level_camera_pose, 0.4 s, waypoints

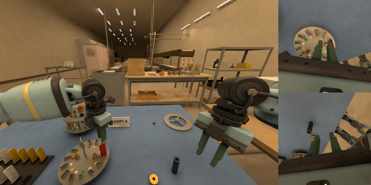R 204 278 194, -24 96 -13, 53 1 -85, 28. L -158 313 305, 0 100 0, 79 0 -61, 14. Base. Camera 433, 0 35 94, 100 0 0
R551570299476596487553501415028 L461578326500600500579500439014 B500500500

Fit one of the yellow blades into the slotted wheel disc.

L450562325500600500586500448022
